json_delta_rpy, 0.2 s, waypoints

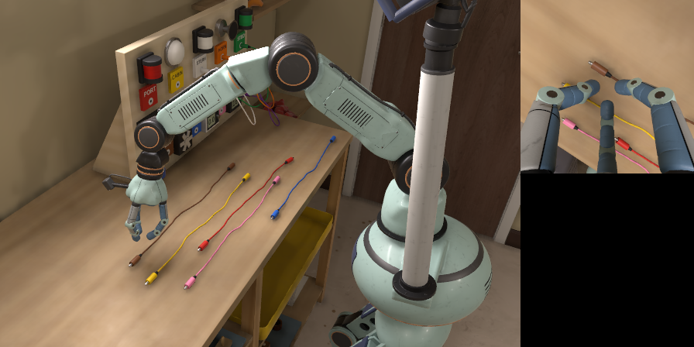R 529 319 70, 3 29 -96, 0 -96 -29, 22, tips 0 -19 146, 16 10 146, -17 10 146. Base. Camera -104 1043 877, 34 -76 -56, -90 -44 4

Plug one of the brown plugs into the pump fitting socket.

{"arm": {"position": {"x": 1.9, "y": 12.2, "z": -22.1}, "rotation": {"roll": 1.7, "pitch": 1.3, "yaw": 0.6}, "thumb": {"thumb_x": 0.0, "thumb_y": -0.1, "thumb_z": 0.0}, "index": {"index_x": 0.3, "index_y": -0.4, "index_z": -0.5}, "middle": {"middle_x": -0.3, "middle_y": 0.1, "middle_z": 0.1}}, "base": {"forward": -0.5, "left": 0.4, "turn_left": 0.0}}
